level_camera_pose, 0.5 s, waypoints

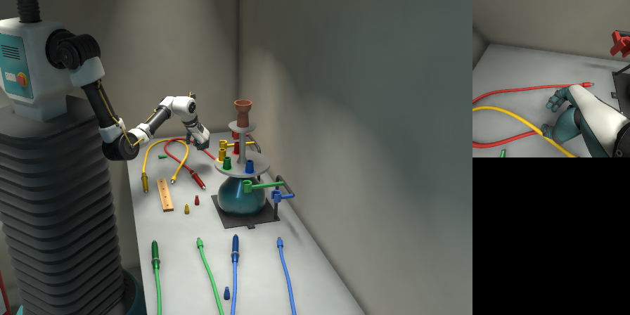R -167 817 1776, -38 83 40, 91 41 3, 32, tips 15 23 124, 24 70 125, 6 70 125, -10 40 66, -22 39 60. Base. Camera 922, 0 44 90, 100 -1 0
R458704694462583540591541503032t500500500i500500500m500500500r500500500l500500500 B500500500

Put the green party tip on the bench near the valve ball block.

R446708700450585518580537546032
